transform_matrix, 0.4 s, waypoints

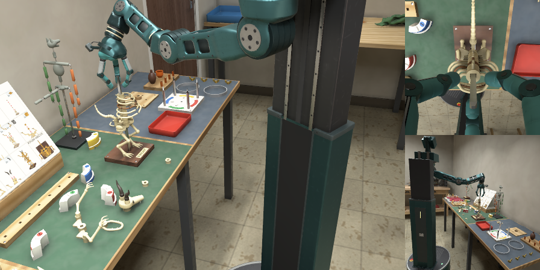R 189 -582 1080, 0 0 -100, -100 -1 0, 37, tips 0 -27 152, 23 13 153, -23 13 153. Base. Camera 753 608 1592, -53 -68 -50, -77 63 -4
matrix: 0.010 -1.000 0.003 0.189 -1.000 -0.010 0.004 -0.582 -0.004 -0.003 -1.000 1.080; gripper: 0.037; thumb: 0.000 -0.027 0.152; index: 0.023 0.013 0.153; middle: -0.023 0.013 0.153
base: 0.000 0.000 0.000

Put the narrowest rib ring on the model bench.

matrix: 0.009 -1.000 0.003 0.189 -1.000 -0.009 0.003 -0.581 -0.003 -0.003 -1.000 1.038
base: 0.000 0.000 0.001
